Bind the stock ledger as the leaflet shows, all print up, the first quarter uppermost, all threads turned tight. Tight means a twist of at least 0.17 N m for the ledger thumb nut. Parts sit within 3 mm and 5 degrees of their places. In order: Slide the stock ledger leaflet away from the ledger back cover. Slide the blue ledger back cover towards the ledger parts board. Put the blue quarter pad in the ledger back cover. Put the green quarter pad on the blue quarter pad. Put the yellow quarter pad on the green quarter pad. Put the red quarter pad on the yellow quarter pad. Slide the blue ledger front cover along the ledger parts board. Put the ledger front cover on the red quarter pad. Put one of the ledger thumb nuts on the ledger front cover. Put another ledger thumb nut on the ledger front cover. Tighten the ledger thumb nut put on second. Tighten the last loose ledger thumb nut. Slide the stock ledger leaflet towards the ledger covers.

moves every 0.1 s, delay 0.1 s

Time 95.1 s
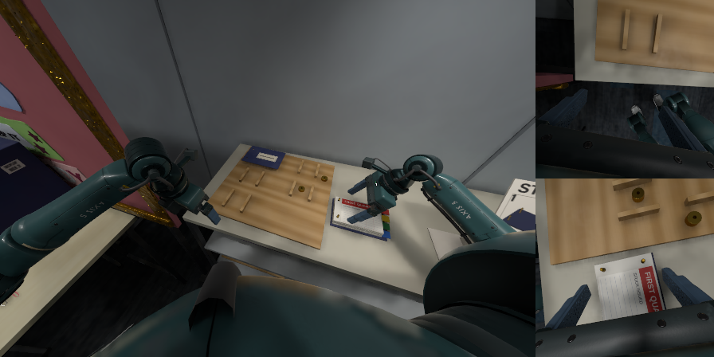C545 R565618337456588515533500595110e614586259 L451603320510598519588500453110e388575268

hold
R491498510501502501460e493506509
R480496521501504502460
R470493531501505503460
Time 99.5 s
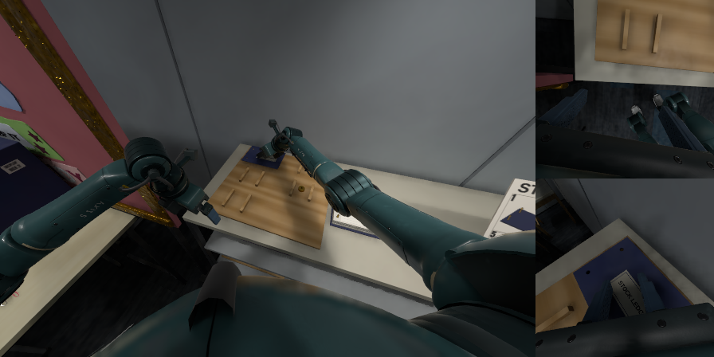C545 R493624413452571552573500569040e542576314 L451603320510598519588500453110e388575268

R492502476
R491502472
R489502470e509527480
R489502470499500500500
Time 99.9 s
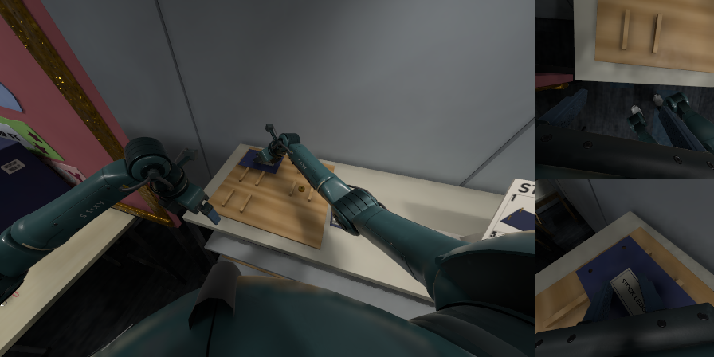C545 R489624403452570552573499568039e547586308 L451603320510598518588500453110e388575268

R489502470
R490502470
R489502470
R489502471
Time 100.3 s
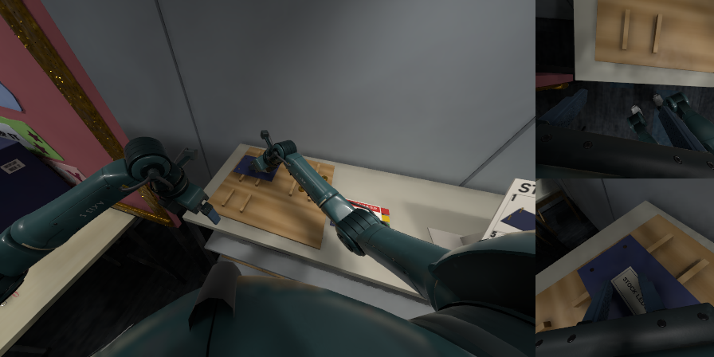C545 R485624391452570552573499568040e550595301 L451602320510598518588500453110e388575268

R490502473
R492502477
R495502486
hold
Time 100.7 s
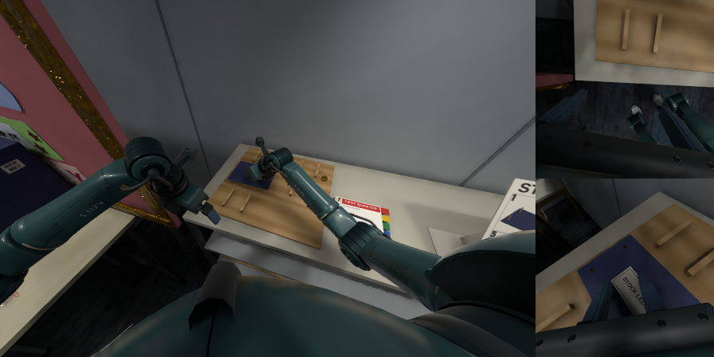C545 R481624381452570552573499569040e552600295 L451602320510598519588500453110e388575268

hold
R499491499499500500460
R499480499
R500474500
